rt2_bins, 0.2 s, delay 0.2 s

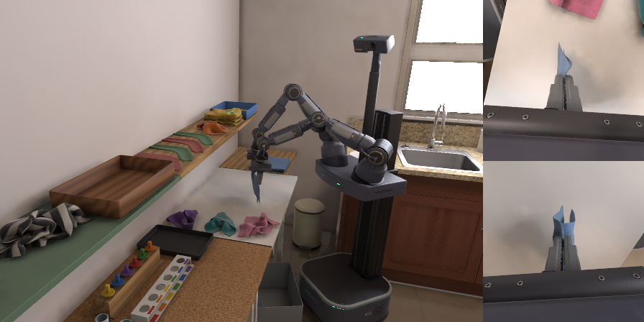R 489 -343 911, 7 -2 -100, -96 29 -7, 2. L 542 -162 911, 7 -2 -100, 96 -29 7, 2. Base. Camera 1331 1485 1670, -36 -87 -33, -93 38 1

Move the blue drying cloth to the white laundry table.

0 119 130 113 126 119 128 255 118 130 114 124 121 128 255 128 128 128
